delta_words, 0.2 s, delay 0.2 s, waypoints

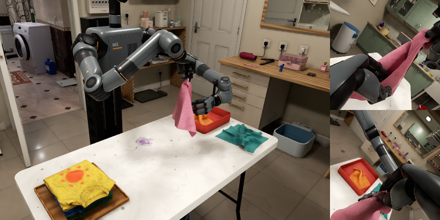R 111 363 1101, 17 98 7, 57 -16 81, 0, tips 18 44 121, 24 56 124, 6 54 123, -14 43 57. L 139 514 1123, -97 24 4, 4 0 100, 11, tips 17 -35 122, 25 -63 124, 6 -62 123, -13 -40 65. Base. Camera 735, 2 43 90, 100 -4 0

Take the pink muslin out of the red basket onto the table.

R right 0t501511495i499491497m500496497r500500500 L away 1 close 6t501494499i500504499m500503500r500500499 B500500500
